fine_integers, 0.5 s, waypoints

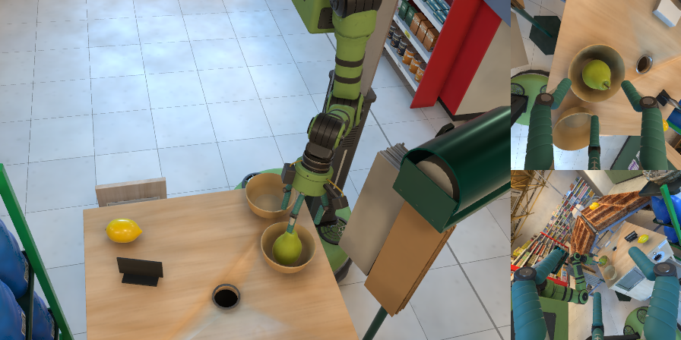R 409 -12 916, 14 96 -23, 95 -20 -25, 102. L 231 503 541, 20 23 -95, 61 73 31, 82. Camera 570 1143 1469, -22 -64 -74, -97 24 9
40940,-1204,91558,-16065,-10613,-10171,10194,23150,50322,54077,10326,28147,4455,8218

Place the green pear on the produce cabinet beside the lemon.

40930,-1194,91477,-16063,-10614,-10176,10200,24114,52144,48577,10342,28150,4453,7920
